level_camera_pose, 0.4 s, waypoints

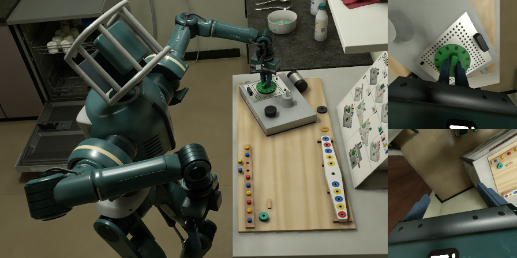R -89 897 672, 0 100 0, 36 0 93, 110. L 147 1153 1531, 0 100 0, -81 0 59, 12. Base. Camera 1236, -9 66 74, 99 13 0
R478724418500600500536500593110 L537788633500600500419500559012 B500500500

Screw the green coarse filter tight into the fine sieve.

L537789633500600500434500575000
